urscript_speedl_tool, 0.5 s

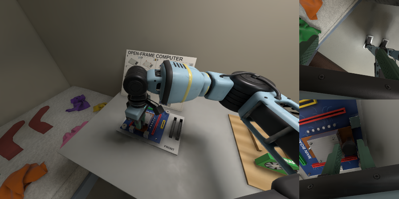R -39 362 260, 0 100 0, -39 0 -92, 30. L -491 340 54, 0 100 -1, 99 0 17, 110. Base. Camera 443, 0 66 75, 100 0 0

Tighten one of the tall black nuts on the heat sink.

speedl(in_tool([0.000, 0.000, 0.000, 0.00, 0.00, -0.02]), a=5) # right
rq_move(210) # right
speedl(in_tool([0.000, 0.000, 0.000, 0.00, 0.00, 0.00]), a=5) # left
rq_move(0) # left
set_base([0.000, 0.000, 0.000])
